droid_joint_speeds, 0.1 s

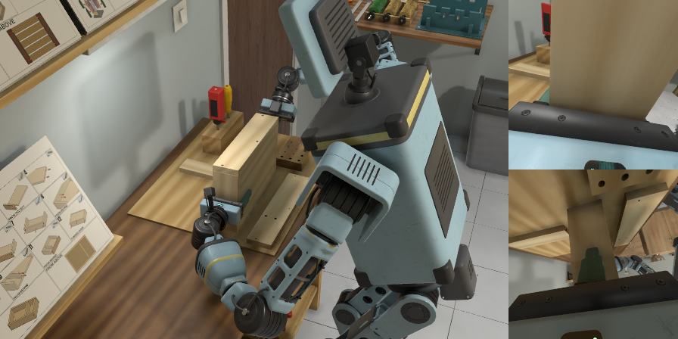R joints 112 76 -108 108 -45 53 -81, 429 -276 126, 2 75 -66, -100 2 -1, 0. L joints 46 34 -43 104 -58 46 -80, 425 15 120, 2 -100 -2, -100 -2 0, 75. Torso joints 436. Base. Camera -193 1407 1281, 30 -76 -58, -93 -37 0

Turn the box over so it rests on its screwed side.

[0.10, 0.05, 0.09, 0.07, -0.03, 0.10, 0.16, 1.00, 0.19, 0.16, -0.16, 0.17, 0.08, -0.21, 0.97, 0.41, 0.000, 0.000, 0.000, 0.00]
